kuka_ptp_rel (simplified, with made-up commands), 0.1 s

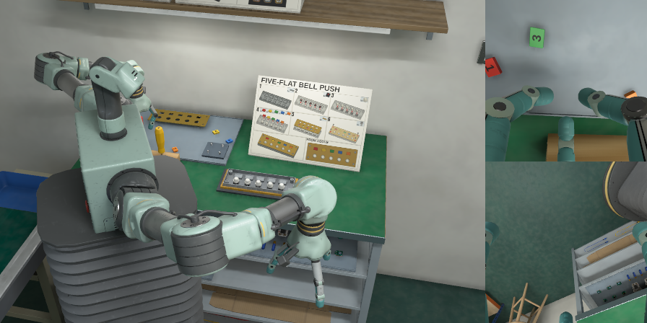R joints -17 118 19 109 -94 98 86, 383 -437 277, 0 0 -100, 0 100 0, 142, tips 0 -82 147, 71 41 147, -71 41 147. L joints 82 123 -100 119 -116 80 -19, 155 585 82, 9 -1 -100, 99 14 9, 31, tips 0 23 147, 21 -12 147, -20 -12 147. Torso joints 355. Base. Camera -16 -1226 1254, 24 76 -60, 96 -30 0

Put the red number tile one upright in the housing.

R: PTP_REL {A1 -0.17, A2 -0.07, A3 0.01, A4 0.08, A5 -0.06, A6 -0.18, A7 0.16}
L: PTP_REL {A1 0.38, A2 1.21, A3 -1.48, A4 -2.97, A5 1.65, A6 -1.29, A7 -6.39}
L: GRIP(31.4)
SET_torso({t1 1.3})
